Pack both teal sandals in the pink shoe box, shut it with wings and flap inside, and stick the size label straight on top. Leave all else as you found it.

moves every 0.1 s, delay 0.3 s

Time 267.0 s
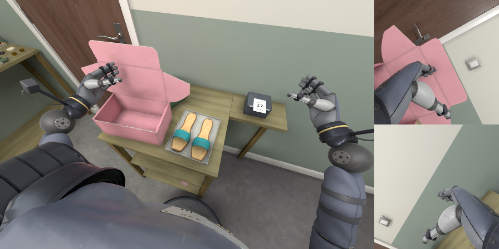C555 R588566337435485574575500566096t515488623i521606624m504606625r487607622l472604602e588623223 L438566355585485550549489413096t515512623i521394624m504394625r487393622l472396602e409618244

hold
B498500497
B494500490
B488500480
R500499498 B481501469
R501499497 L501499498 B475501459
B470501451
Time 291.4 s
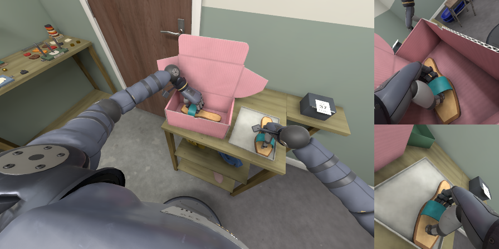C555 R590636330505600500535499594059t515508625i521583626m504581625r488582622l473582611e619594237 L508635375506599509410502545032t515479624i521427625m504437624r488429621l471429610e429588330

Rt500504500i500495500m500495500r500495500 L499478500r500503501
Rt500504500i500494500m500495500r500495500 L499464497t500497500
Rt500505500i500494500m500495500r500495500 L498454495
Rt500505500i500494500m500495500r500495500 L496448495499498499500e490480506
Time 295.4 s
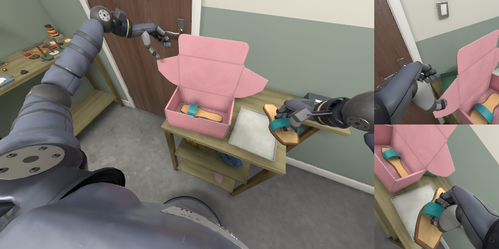C555 R579589318505600503489498599009t516533622i521562625m504552624r487559621l473584609e629575240 L474570403555584493441532426057t515490624i521418625m504417625r488416622l472415609e400568324

R472500518500481501500
R471502519500480501500
R471502519501480500500
R471503519501481500500
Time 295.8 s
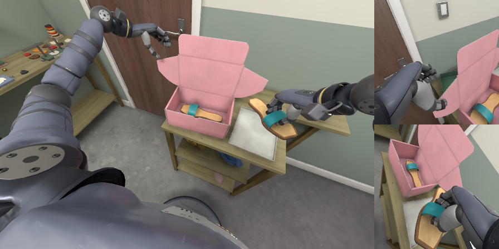C555 R569584321504600503465499594009t515533622i521561625m504552624r487559621l473583609e626574247 L474570403554584493441532426057t515490624i521418625m504417625r488416622l472415609e400568324

R471503519500481500500
R470502519500481500500
R470502519501481500500
R471503519501481500500t500511498r501496499l500499500
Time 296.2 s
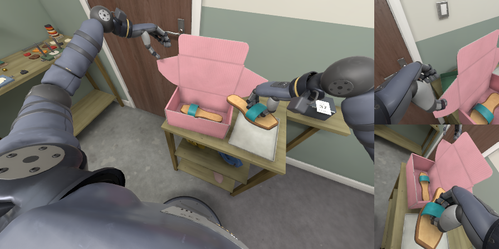C555 R557585329503600504439498579009t515533622i521561625m504552624r487559621l473583609e620576259 L474570403554584493441532426057t515490624i521418625m504417625r488416622l472415609e400568324

R471502519500481501500
R471502519500481501500
R471503519501481500500
R472503518501481500500
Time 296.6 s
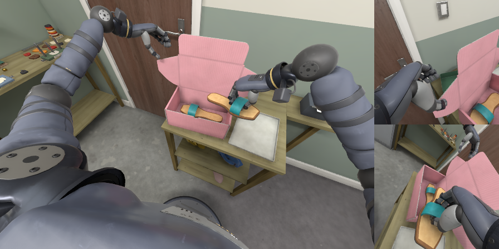C555 R544586337502600505419499559009t515532622i521561625m504552624r488559621l473583609e610576271 L474570403554584493441532426057t515490624i521418625m504417625r488416622l472415609e400568323

R473502517500482500500
R478501514501486500500
R484501510501490500500
R493500505501494500500
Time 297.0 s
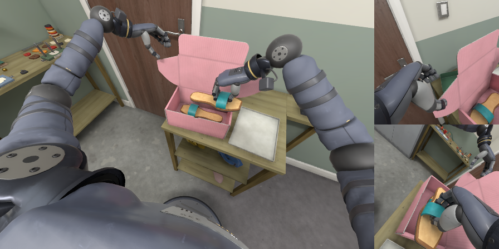C555 R531588345500600505406499533009t515532623i521561625m504552624r488558621l473582609e598574282 L474570403554584493441532426057t515490624i521418625m504417625r488416622l472415609e400568323

hold
R500499500
R500500500500501501500
R500502500
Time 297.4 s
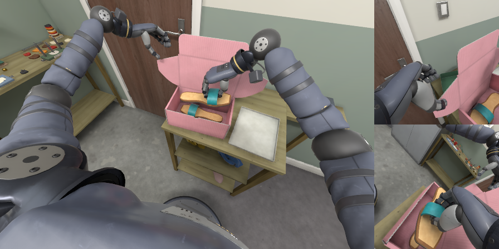C555 R524589350500600505402499517009t515532623i521561625m504552624r488558621l473582609e590571288 L474570403555584493441532426057t515490624i521418625m504417625r488416622l472415609e401568323

R500513500
R499526500
R498539499e501518493
R498547500e500521491 Le498497499
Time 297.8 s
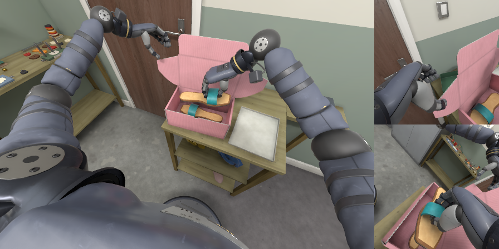C555 R524589350499600505402498518009t515532623i521561625m504552624r488558621l473582609e590572287 L474570403555584493441532426057t515490624i521418625m504417625r488416622l472415609e400568323

R499551500e498523490
R499551500500501500500
R499549499
R500546500
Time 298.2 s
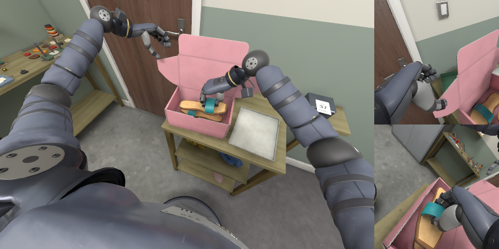C555 R523604350499600505402498518009t515532623i521561625m504552624r488558621l473582609e590579285 L474570403555584493441532426057t515490624i521418625m504417625r488416622l472415609e400568323

R500537500
R500527500t501511497m500497499r500496498l500499500
R500518499
R500514499
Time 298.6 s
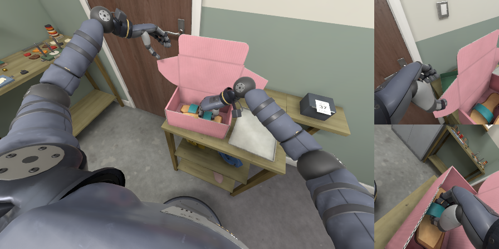C555 R523626351499600504402498519009t515532623i521561625m504552624r488558621l473582609e588589280 L474570403555584493441532426057t515490624i521418625m504417625r488416622l472415609e400568323

R500508500
hold
Rt502512497i500489497r500500501l500499500
hold
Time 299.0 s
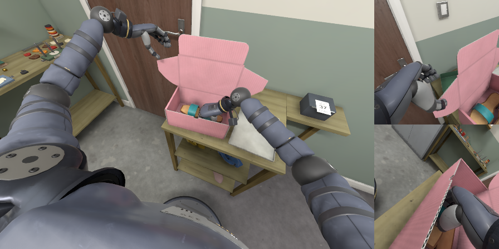C555 R523635351499600505402498519008t515532623i521560624m504551624r488556620l473581609e586593279 L474570403555584493441532426057t515490624i521418625m504417625r488416622l472415609e400568323

Rt501509498i500492498r500499500
Rt500503499i499497499m500499500r500499499
R500498499t500499500i499501500m500501500r500500499l500502500
Rt500498500i500502500m500502500r500502500l500503500
R501497500t500498500i500503500m500504500r500504500l500504500
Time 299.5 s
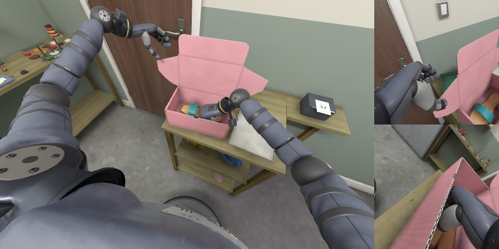C555 R523636351499600505402498519008t516532623i521560624m504550623r488556620l472581609e586593278 L474570403555584493441532426057t515490624i521418625m504417625r488416622l472415609e400568323

Rt500497500i500504500m500505500r500505500l500505500
R500498500t500486501i500514500m500519501r500516501l500511498
Rt500475500i500520500m500523501r500524501l500514496
R501499500t500475500i500515500m500519501r500520501l500509497
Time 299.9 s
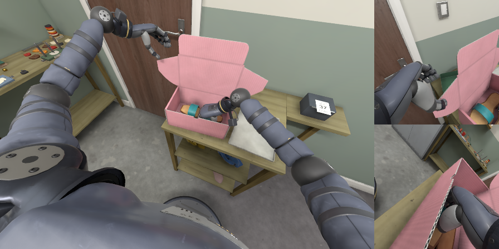C555 R523635351499600505402498519015t515529623i521564625m504553624r488558620l472584609e586593279 L474570403555584493441532426057t515490624i521418625m504417625r488416622l472415609e400568323

Rt500491500m500514500r500512501l500502499
R502498499t500503500m500508500r500504501l500496502
R501489499i500500501r500501500l500495502
R501478500l500494502
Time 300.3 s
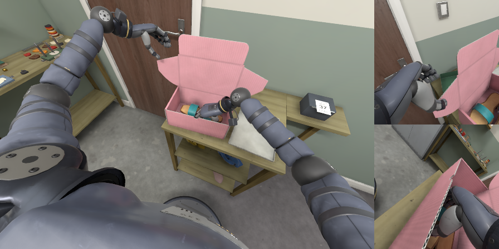C555 R523635351499600505402498519060t515504624i521582625m504576625r488582621l472598606e586593279 L474570403555584493441532426057t515490624i521418625m504417625r488416622l472415609e400568323

R500465500l500494502
R501455500
R504448500500501501500l500497500e510477509
R509447501500504502500l500499500
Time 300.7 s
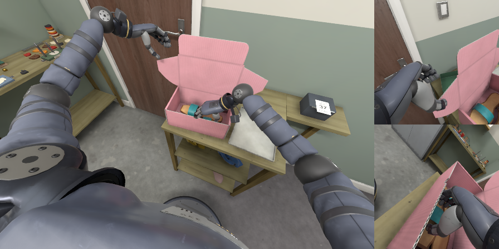C555 R524629350499600505402498519058t515510624i521583626m504583625r488583621l472591608e587591279 L474570403555584493441532426057t515490624i521418625m504417625r488416622l472415609e400568323

R520452503499509505500l500499500
R530458504498514507500l500498500
R536462505498516509500
R537464505498516509500
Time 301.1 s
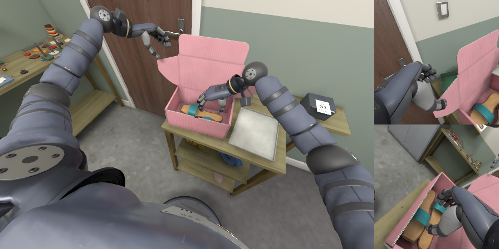C555 R526607351497600505403496523057t515510624i521583626m504583625r488584621l472587609e592582282 L474570403555583493441532426057t515490624i521418625m504417625r488416622l472415609e400568323

R536464506498517509500
R536464506498517509500
R536465506498517509500
R535467506498517509500
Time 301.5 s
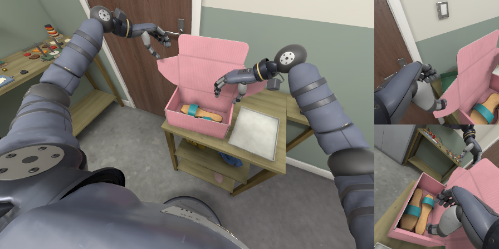C555 R541590353485599504412485545057t515510624i521583626m504583625r488584621l472585609e600578278 L474570403555584493441532426057t515490624i521418625m504417625r488416622l472415609e400568323

R531473506498516509500
R526479508499516508500
R522486510499517508500
R518492511498517509500e508499492
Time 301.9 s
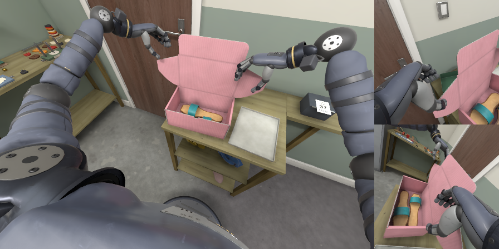C555 R556575356473596507429475566057t515510624i521583626m504583625r488584621l472585609e608574274 L474570403555584493441532426057t515490624i521418625m504417625r488416622l472415609e400568323

R515498511498517509500
R514500512499517509500
R513501512499517509500
R513500512498516508500
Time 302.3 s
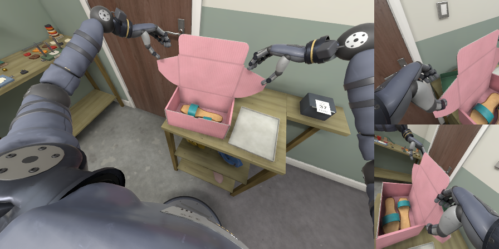C555 R564570360463592512451470582057t515510624i521582626m504583625r488584621l472585609e612573270 L474570403555584493441532426057t515490624i521418625m504417625r488416622l472415609e400568323

R513500512498516508500
R512500511499516508500
R509501509499513507500
R507500506499509505500
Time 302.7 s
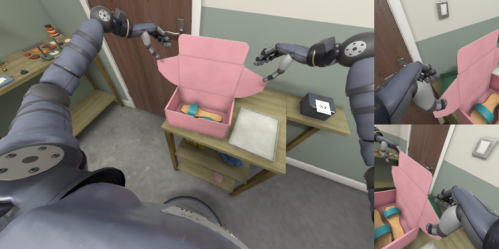C555 R570570367455587521480467592057t515510624i521582626m504583625r488584621l472585609e614576267 L474570403555584493441532426057t515490624i521418625m504417625r488416622l472415609e400568323

R504500503500505502500
R501500501
R500500500500500500500
hold
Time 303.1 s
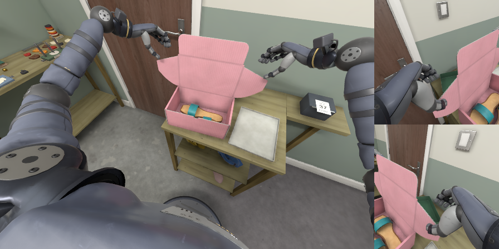C555 R573570370452583527496467594057t515510624i521582626m504583625r488584621l472585609e614577266 L474570403555584493441532426057t515490624i521418625m504417625r488416622l472415609e400568323

R499500500t500505501i500496500m500496501r500496500l500495500 L501501499t500495500i500504500m500504500r500504500l500504500
R496505501t500506501r500495500 L503505498t500494500i500505500m500505500r500505500l500505500
R493510502t500505500i500495499m500495500r500495500l500495500 L505509496500499500500i500505500m500505500r500505500l500505500
R492512502t500504500i500495500m500495500r500495500l500495500 L506511495t500496500i500505500m500505500r500505500l500505500
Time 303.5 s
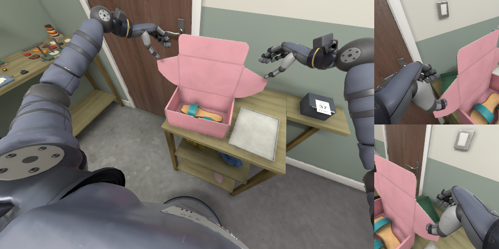C555 R573570370452583527497467594057t515510624i521582626m504583625r488583621l472585609e614577266 L474570403555584493441532426057t515489624i521418625m504417625r488416622l472415609e400568323

R493512502500499500500t500504500i500495500m500495500r500495500l500495500 L506512496t500496500i500505500m500505500r500505500l500505500
R494511502t500504500i500495500m500495500r500495500l500495500 L506511497m500505500r500505500l500505500
R494510502t500504500i500495500m500495500r500495500l500495500 L507511497t500497500i500504500m500505500r500505500l500505500
R493510502t500504500i500495500m500495500r500495500l500495500 L507510497t500496500i500504500m500505500r500505500l500505500
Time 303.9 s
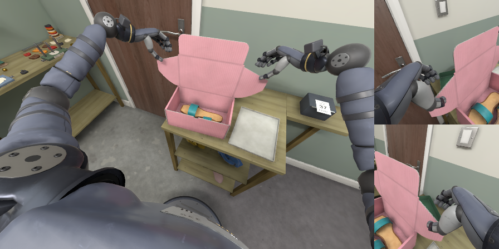C555 R571574371452583527496467594045t515517624i521576625m504576625r488577621l472578609e613579266 L476574401555584493442532425044t515483624i521424625m504424625r488423622l472422609e399569322

R493510502t499504500i501495500m500495500r500496500l501495500 L506509498m500505500r500505500l500505500
R496506501t499505500i501495500m500495500r500496500l501495500 L504506499t500496500i500503500m500505500r500505500l500505500
Rt500505500i500495500m500495500r500496500l500495500 Lt500496500i500503500m500505500r500505500l500505500
Rt500505500i500495500m500495500r500496500l500495500 Lt500496500i500503500m500505500r500505500l500505500
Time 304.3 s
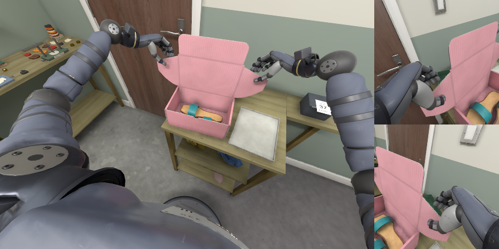C555 R568578372451583527496467594034t516521625i521570625m504570625r488571621l472571609e611582266 L479579400555584493442532425034t515479624i521429625m504430625r488429622l472428609e399571321

Rt500505500i500495500m500495500r500496500l500495500 Lt500496500i500503500m500505500r500505500l500505500
Rt500505500i500494500m500495500r500496500l500495500 Lt500496500i500503500m500505500r500505500l500505500
Rt500505500i500494500m500495500r500496500l500495500 Lt500496500i500503500m500505500r500505500l501505500
Rt500505500i500494500m500495500r500496500l500495500 Lt500496500i500503500m500505500r500505500l501505500
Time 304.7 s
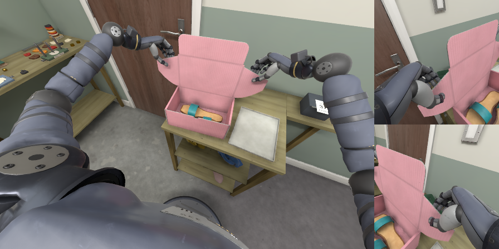C555 R567580372451583527496467594022t515527625i521564626m504564625r488566621l472565609e611582266 L479580400555583493442532425025t515475624i521433625m504437625r488436622l472435609e399572321

Rt500505500i500494500m500495500r500496500l500495500 Lt500496500i500503500m500505500r500505500l500505500
Rt500505500i500494500m500494500r500496500l500495500 Lt499496500i500503500m500505500r500505500l500505500
Rt500506500m500494500r500496500l500495500 Lt499496500i500503500m500505500r500505500l500505500
Rt500503499i500497499m500500499r500492500l500494500 Lt500496500i500503500m500505500r500505500
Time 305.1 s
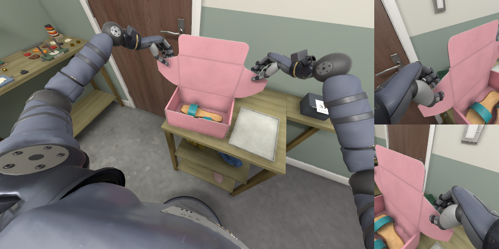C555 R567579372451583527496467594009t515533625i521557626m504558626r488561621l472559609e611582266 L479580400555584493442532425015t516470624i521437625m504443625r488442622l473441609e399572321

R500501500500501500500t500507498i499495498m500500499r500491500 L500500500500499500500t500495500i500504500
R499500498501504499500t501511496i499492497m500500499 L499500498502496500500t500495500l500501500
R498500496502508499500t501511496i499492497 L499500496503492499500t500495500i500504500
R498500495504510498500t501512496i499490496m500497499r500497500l501499500 L499499495504490499500t500501500i500504500
